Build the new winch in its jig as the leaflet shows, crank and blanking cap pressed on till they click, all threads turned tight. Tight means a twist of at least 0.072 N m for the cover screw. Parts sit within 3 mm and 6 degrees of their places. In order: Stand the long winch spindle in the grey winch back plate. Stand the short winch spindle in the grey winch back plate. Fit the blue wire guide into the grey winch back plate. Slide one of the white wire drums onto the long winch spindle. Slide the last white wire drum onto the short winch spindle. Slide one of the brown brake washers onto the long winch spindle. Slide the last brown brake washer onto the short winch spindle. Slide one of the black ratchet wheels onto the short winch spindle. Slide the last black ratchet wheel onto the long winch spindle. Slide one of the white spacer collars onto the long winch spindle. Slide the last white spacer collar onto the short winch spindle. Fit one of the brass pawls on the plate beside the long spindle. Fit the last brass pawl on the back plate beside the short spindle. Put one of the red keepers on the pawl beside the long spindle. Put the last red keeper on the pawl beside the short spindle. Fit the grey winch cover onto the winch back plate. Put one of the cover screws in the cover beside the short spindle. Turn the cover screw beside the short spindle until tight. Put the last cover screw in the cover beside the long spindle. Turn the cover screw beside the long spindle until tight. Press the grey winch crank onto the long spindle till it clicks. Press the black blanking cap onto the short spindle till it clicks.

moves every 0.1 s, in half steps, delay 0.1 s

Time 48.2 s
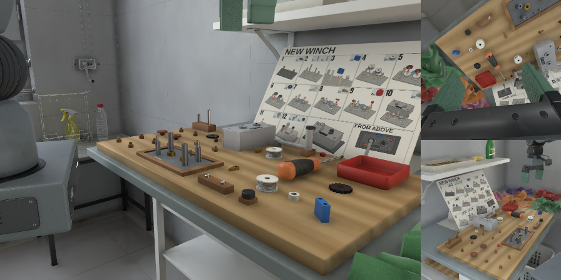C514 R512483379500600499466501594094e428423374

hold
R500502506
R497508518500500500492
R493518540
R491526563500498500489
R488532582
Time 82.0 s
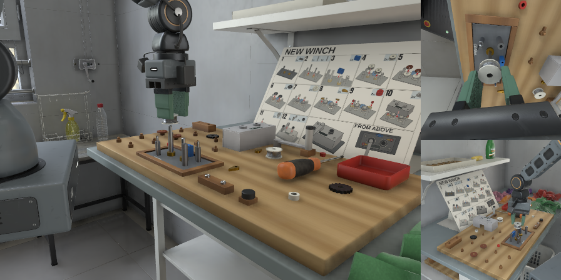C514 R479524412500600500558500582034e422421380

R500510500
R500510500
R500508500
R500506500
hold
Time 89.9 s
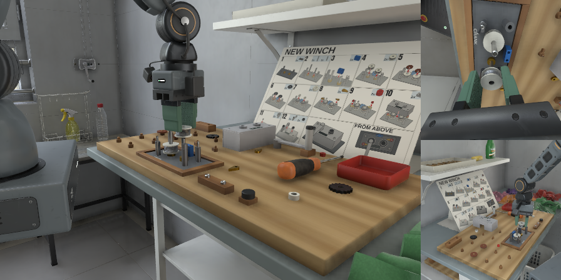C514 R483529405500600500557500582033e426422381

R500510500
R500512500
R500508500
hold
R500500500
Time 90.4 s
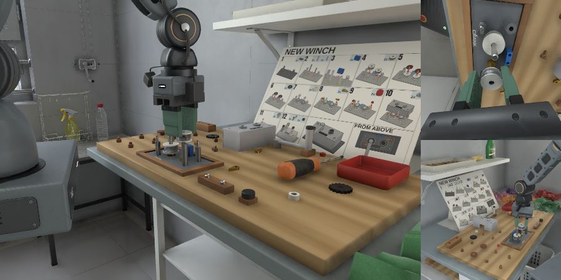C514 R484532405500600500557500582033e428423381

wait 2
R500508500
R500518500
R500526500
R500530500
R500524500
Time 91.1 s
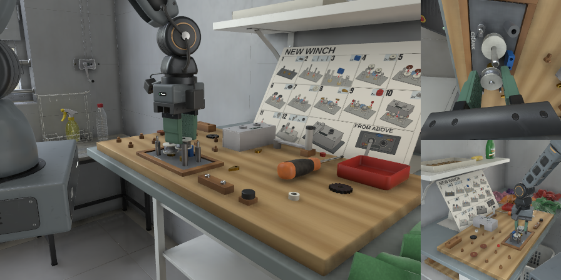C514 R484537405500600500557500582033e432424383

R499516498500500500510
R500508500500500500507
R500502500
hold
hold
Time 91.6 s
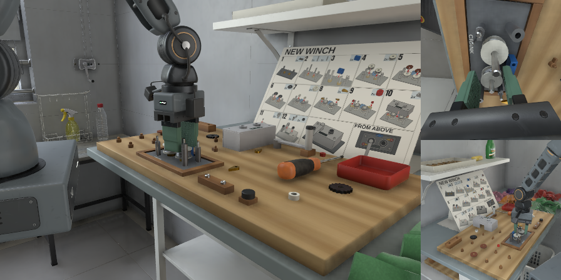C514 R484539405500600500557500582040e433425384

hold
R500498500
R500486500
R500472500
R500454500
R501444502
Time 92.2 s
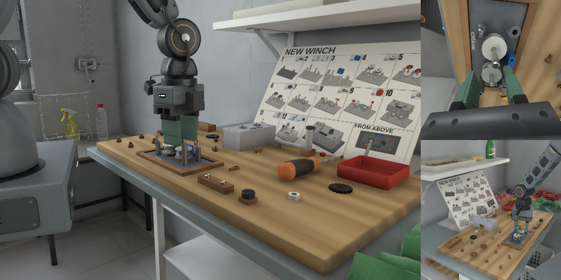C514 R483533405500600500557500582040e429423382

R499452517
R496468537500500500503
R491486563
R489500584
R488514597
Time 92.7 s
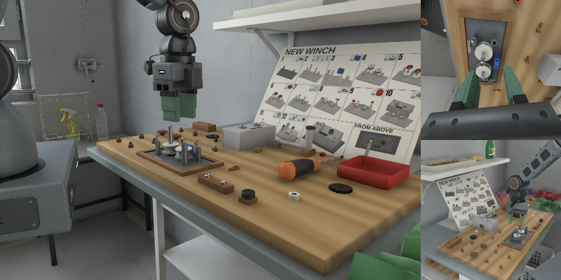C514 R482526418501600500557500582040e426423384

R485524600
R486532596
R487536593
R488536587
R491532576
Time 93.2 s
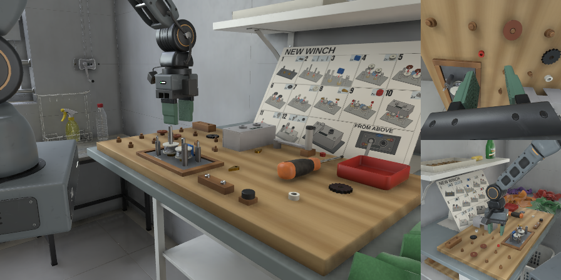C514 R478534444500600499557500582043e433428398

R492530560
R494528545
R495520526
R498514513
hold
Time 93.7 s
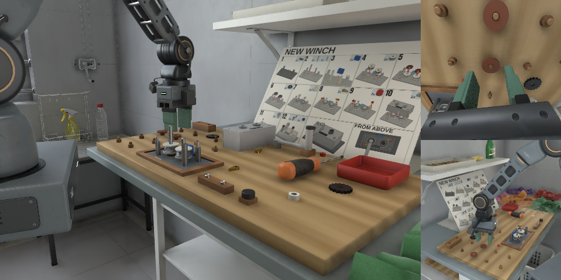C514 R476540454500600500557500582043e436433406

hold
R500500500
hold
R500502500
R500510500
R502518499501502502500
R502520499
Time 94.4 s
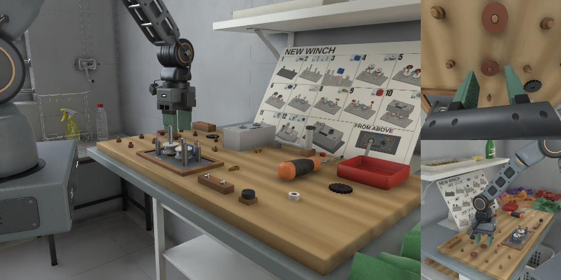C514 R476542455500600500557500582043e438434408

R500516500500500500500
R500508500
hold
hold
R500500500500500500460
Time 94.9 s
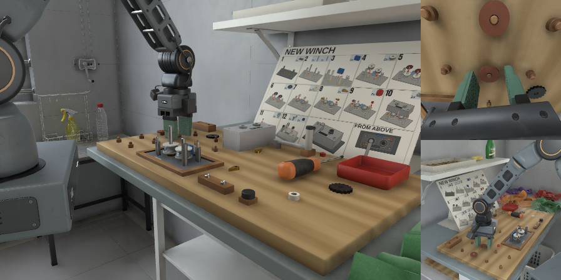C514 R477544455500600500557500582043e438435409

R500500500500500500460
R500500500500500500460
hold
R500500500500500500460
hold
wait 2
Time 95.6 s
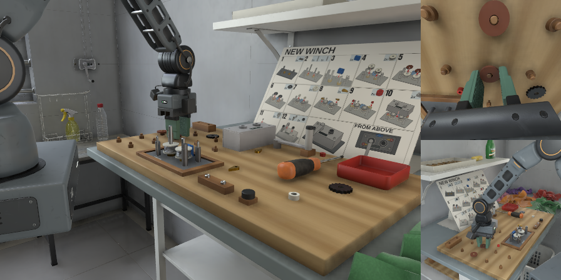C514 R477544455500600500557500582028e438435409

hold
R500492500
R499482496
R501468481
R503456460
R503452432
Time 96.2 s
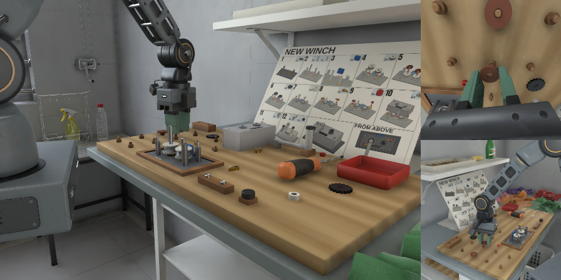C514 R477538450500600501557500582028e436431403

R504456412
R505458403
R505460403
R505470409
R505478415
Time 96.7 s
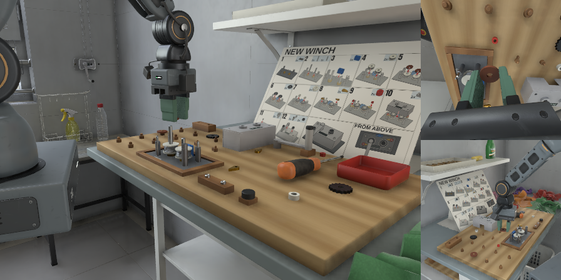C514 R478527425500600501557499582028e426423386

R503490430
R502500448
R503508466
R503510482
R502506493
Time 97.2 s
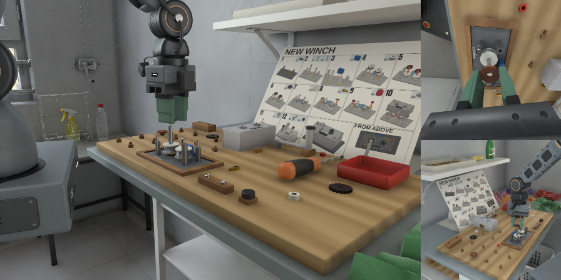C514 R479527413500600500558500582028e424422382

R499502498
hold
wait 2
R500502500
R500504500
R500506500
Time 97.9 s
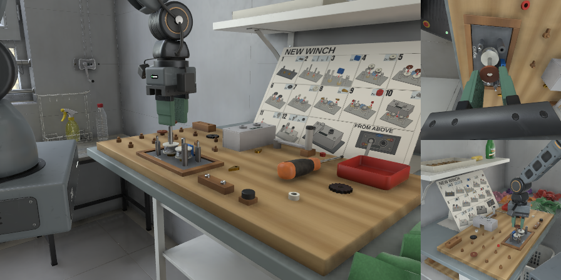C514 R479528412500600500557500582028e424422382

R500506500
R500506500
R500506500
R500508500
R500508500
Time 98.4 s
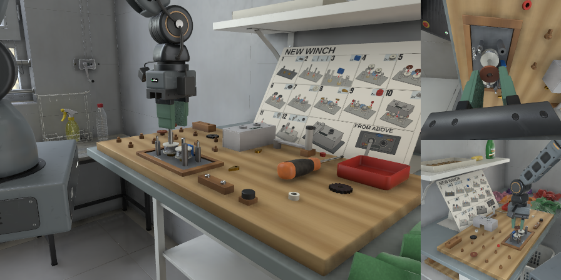C514 R479530412500600500557500582028e425422382

hold
hold
hold
R500510500
R500520500
R500530500
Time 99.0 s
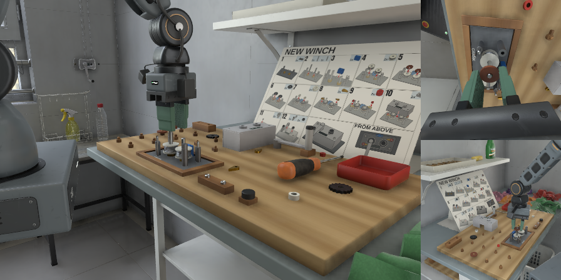C514 R479532412500600500557500582028e427423383

R500532500
R500526500
R502516499499500498510
R499508498500500500508
R500502500500500500500
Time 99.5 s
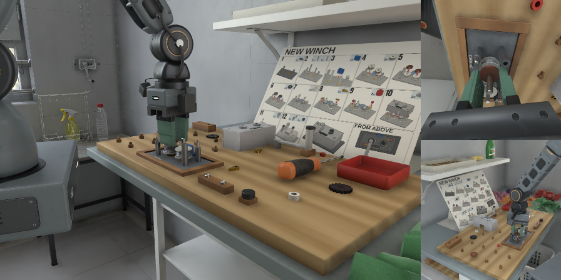C514 R479538412500600500557500582028e431424386

hold
hold
hold
R500498500
R500488500
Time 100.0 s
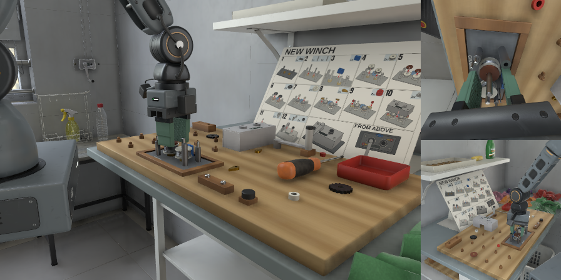C514 R479538412500600500557500582036e431424386

R500474500
R500456500
R499446502
R496454516
R492470531500500500503
